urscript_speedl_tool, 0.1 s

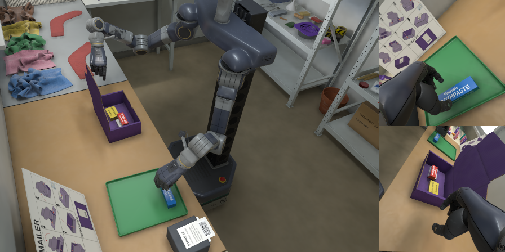R -334 953 1229, 0 100 0, 22 0 -97, 22, tips 15 21 125, 15 72 125, 6 43 74, -10 40 66, -21 39 59. L 9 1014 659, 0 100 0, 93 0 38, 28, tips 15 -17 124, 15 -77 126, 7 -43 74, -10 -40 66, -22 -39 60. Base. Camera 1087, 7 72 69, 100 -10 0

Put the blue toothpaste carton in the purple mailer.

speedl(in_tool([0.000, 0.000, 0.000, 0.00, 0.00, 0.00]), a=5) # right
rq_move(198) # right
set_thumb([0.000, 0.000, 0.000]) # right
set_index([0.000, 0.000, 0.000]) # right
set_middle([0.000, 0.000, 0.000]) # right
set_ring([0.000, 0.000, 0.000]) # right
set_little([0.000, 0.000, 0.000]) # right
speedl(in_tool([-0.001, 0.001, 0.079, 0.00, 0.00, 0.00]), a=5) # left
rq_move(176) # left
set_thumb([0.000, 0.000, 0.000]) # left
set_index([0.000, 0.000, 0.000]) # left
set_middle([0.000, 0.000, 0.000]) # left
set_ring([0.000, 0.000, 0.000]) # left
set_little([0.000, 0.000, 0.000]) # left
set_base([0.000, 0.000, 0.00])
